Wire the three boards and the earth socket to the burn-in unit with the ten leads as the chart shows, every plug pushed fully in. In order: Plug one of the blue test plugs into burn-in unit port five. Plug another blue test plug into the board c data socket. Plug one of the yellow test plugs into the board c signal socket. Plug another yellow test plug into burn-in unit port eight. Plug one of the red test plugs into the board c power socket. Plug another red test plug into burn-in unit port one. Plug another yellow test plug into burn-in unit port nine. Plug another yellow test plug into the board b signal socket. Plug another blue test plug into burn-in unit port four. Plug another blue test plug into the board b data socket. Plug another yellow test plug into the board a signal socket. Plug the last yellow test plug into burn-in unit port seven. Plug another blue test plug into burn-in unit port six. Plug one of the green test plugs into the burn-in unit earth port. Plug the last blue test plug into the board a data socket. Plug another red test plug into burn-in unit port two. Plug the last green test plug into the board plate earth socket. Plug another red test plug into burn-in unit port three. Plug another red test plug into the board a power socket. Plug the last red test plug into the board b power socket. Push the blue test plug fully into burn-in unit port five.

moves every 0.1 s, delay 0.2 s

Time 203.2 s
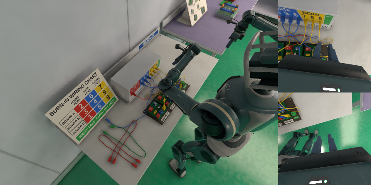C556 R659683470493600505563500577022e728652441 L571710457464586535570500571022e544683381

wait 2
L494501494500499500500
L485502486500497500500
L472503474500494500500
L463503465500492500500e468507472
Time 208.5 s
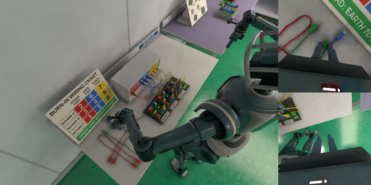C556 R659683470493600505563500577022e729652441 L460762357450586501503501600021e511679294

hold
hold
hold
L502492502
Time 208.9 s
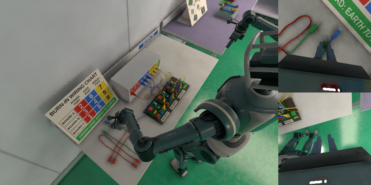C556 R659683470493600505563500577022e729652441 L460762357450586501503500600013e511679294

L506483507500501499500
L517474519500503500500
L530470531500504500500
L539469538501504500500
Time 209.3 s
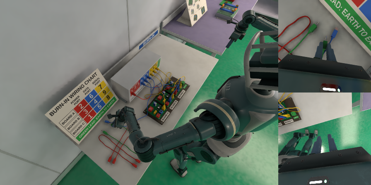C556 R659683470494600505563500577022e729652441 L462758359450587501504501600013e511677294

L542468539500505500500
L540463536500505500500
L538457532500505500500
L536453530500506499500e494493519
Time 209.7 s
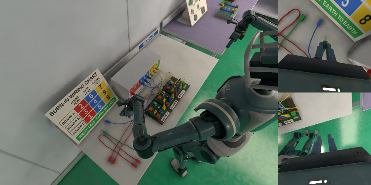C556 R659683470494600505563500577022e729652441 L479744374450586505511500599013e510677297

L535453531500506499500
L534457536500506500500
L535464541500507500500
L536473547500508500500
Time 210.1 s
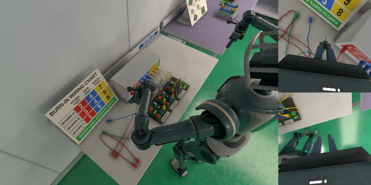C556 R659683470494600505563500577022e729653441 L494724387451586510520500598013e508676305

L537482551500508500500
L539489554500507500500e508503559
L541494554501507500500e512501557
L542497553501508500500
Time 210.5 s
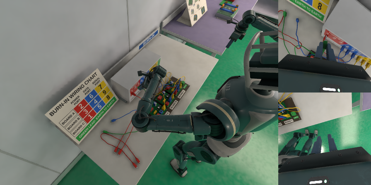C556 R659683470494600505563500577022e729653441 L509714407452586515531501595013e508677326

L543499551501508500500
L544501550501508499500
L544503550501508499500
L544506550500508500500e532499546
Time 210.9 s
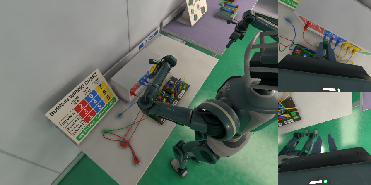C556 R659683470494600505563500577022e729652441 L527712428453586520541500591013e515678350

L544510549500508500500e535498543
L544516547501508500500e538501539
L541523545501508500500e540505534
L534533542501507500500e540509528
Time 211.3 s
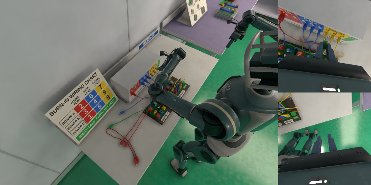C556 R659683470494600505563500577022e729652441 L544715447456586524549501587013e528678370

L525541539501507500500
L511542531501505500500
L498537523501503500500
L491527515
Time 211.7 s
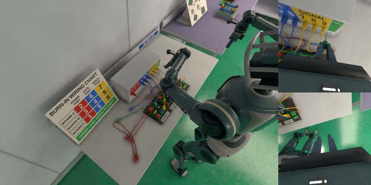C556 R659683470494600505563500577022e729652441 L559730467459586530559501581013e546682383

L490516509
L493507504
hold
hold
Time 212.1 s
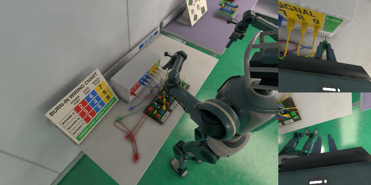C556 R659683470494600505563500577022e729652441 L557739473459586531560500580013e553685385

hold
hold
L500501500499501499500
L499500502498501498500
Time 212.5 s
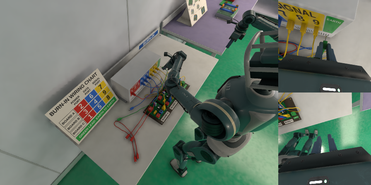C556 R659683470493600505563500577022e729652441 L556739473459586531560500580013e553685385

L498499504498501497500
L498499505498501497500
L497500504498501497500
L496500504
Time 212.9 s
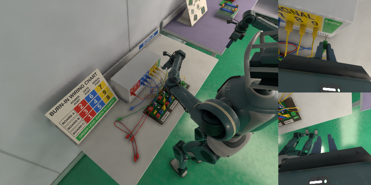C556 R659683470493600505563500577022e729652441 L556739474462587530561500579013e554685386

L496500503
L496500503
L496500503
L496500503
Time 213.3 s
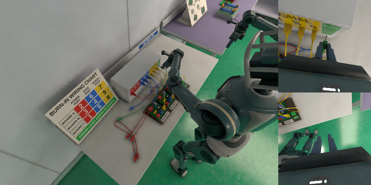C556 R659683470493600505563500577022e729652441 L554739476464589529562500579013e556684387

L495500504
L495500504
L496500503
L494500504
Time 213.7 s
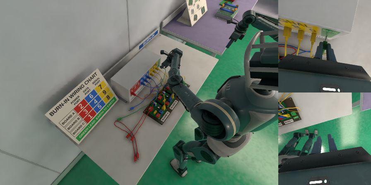C556 R659683470493600505563500577022e729652441 L553739477464589528562500579013e557683388

L493500505
L491500506501500502500
L489500508502500503500
L487500509503501503500
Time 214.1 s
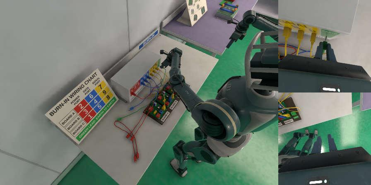C556 R660683470493600506563500577022e729652441 L553739477465590527562500579013e559682388

L485500510
L499502501500500500500
hold
hold
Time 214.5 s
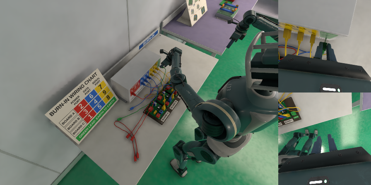C556 R660683469493600506563500577022e729652441 L552738478465589528562500578013e561681389

hold
hold
hold
hold
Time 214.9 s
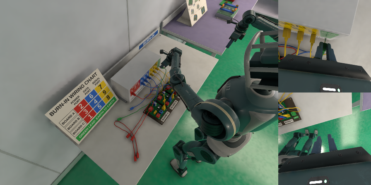C556 R659683470493600505563500577022e729652441 L552739478465590526562501579013e561682389

L498500502
L495501503
L494501504
L493500505
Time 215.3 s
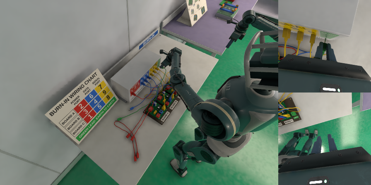C556 R659683470493600505563500577022e729652441 L552739478465590526561501579013e561682389

L492500506
L491500506
hold
L491501506502500502500
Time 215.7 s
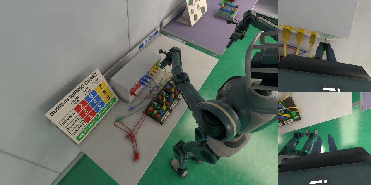C556 R660683470493600506563500577022e729652441 L551739478466591525561501579013e565680391

hold
hold
hold
hold
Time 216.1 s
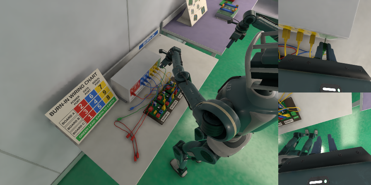C556 R660683470493600506563500577022e729652441 L551739479466591524561502579013e567679391

L490501506502501501500
L490501506501501500500
L490501506500500500500
L491501505501500500500
hold
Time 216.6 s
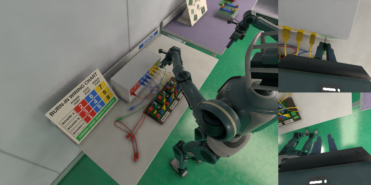C556 R660683469493600506563500577022e729652441 L551739479468592523561501579013e569678392

hold
hold
hold
L490501505
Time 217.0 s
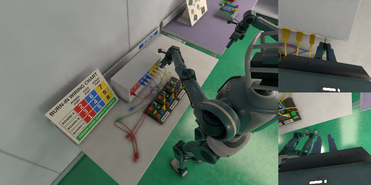C556 R660683470493600506563500577022e729652441 L551739479470593522561501579013e573676393

L490501505504500505500
L489501506505500507500
L488501506507501508500
L488501507507501508500
hold
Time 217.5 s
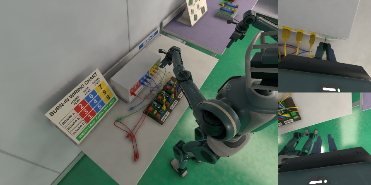C556 R660683470493600506563500577022e729652441 L551739479467591523561502579013e568679392

hold
L488501506503500503500
hold
hold
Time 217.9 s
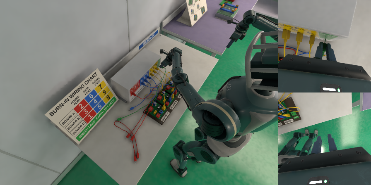C556 R660683469493600506563500577022e729652441 L551739479463589527561502579013e564681390

hold
L488502507502500502500
L487501507501500501500
L487501507501500500500
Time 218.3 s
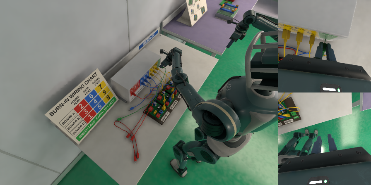C556 R660683470493600506563500577022e729652441 L551739479463589527561501579013e564681390

L487502507501500500500
hold
L487503506
hold
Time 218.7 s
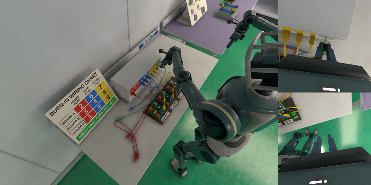C556 R660683469493600506563500577022e729652441 L551739479466591524561501579013e568679392

L487503506
L487503506
hold
hold
